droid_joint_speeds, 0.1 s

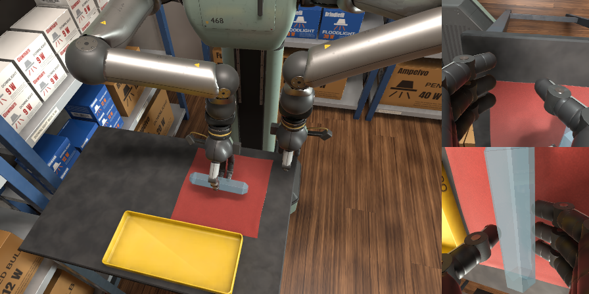R joints 89 9 -105 114 -84 -28 21, 453 -5 60, 37 -2 -93, -93 5 -37, 30, tips 0 -23 144, 23 24 146, 0 24 146, -23 24 146. L joints 108 39 -121 136 -66 -4 -1, 361 178 83, 0 0 -100, 100 -5 0, 38, tips 0 29 145, 23 -27 146, 0 -27 146, -23 -27 146. Torso joints 701. Base. Camera 880 163 796, -58 -20 -79, -22 97 -8

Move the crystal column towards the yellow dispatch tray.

[0.00, -0.06, 0.01, 0.00, -0.03, 0.01, 0.07, 0.89, 0.000, 0.000, 0.000, 0.000, 0.000, 0.000, 0.000, 0.000, 0.000, 0.000, 0.000, 0.000, 0.00, 0.01, 0.00, 0.02, 0.00, -0.01, 0.00, 0.69, 0.000, 0.000, 0.000, 0.000, 0.000, 0.000, 0.000, 0.000, 0.000, 0.000, 0.000, 0.000, 0.000, 0.009, -0.008, -0.01]
